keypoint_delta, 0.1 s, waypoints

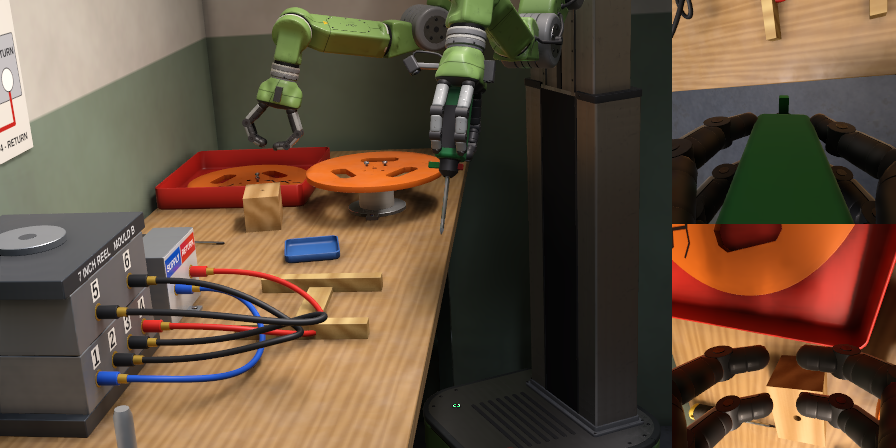R -178 492 2138, -29 95 -13, 96 27 -9, 17, tips 19 -17 131, 18 16 131, -18 16 131, -18 -16 131. L 147 366 1509, -20 91 -38, 27 42 87, 35, tips 19 25 146, 18 -26 146, -18 -25 146, -18 24 146. Base. Camera 617, -2 30 95, 100 7 0

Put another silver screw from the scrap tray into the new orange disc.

R461501548495500520501501502t500501500i500500500m500500500r500501500 L500499500497494488504506513t499464482i504549471m504548471r504453471 B500499500
